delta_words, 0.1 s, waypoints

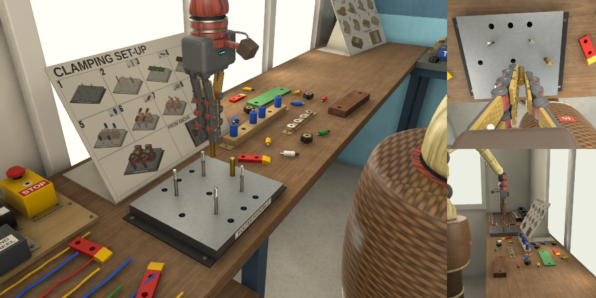R -24 298 615, 0 100 2, 59 -1 81, 9. Base. Camera 460, 0 49 87, 100 1 0

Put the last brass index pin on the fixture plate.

R left 46 down 28 near 66 tipnear 1 cw 1 close 9 B500500500
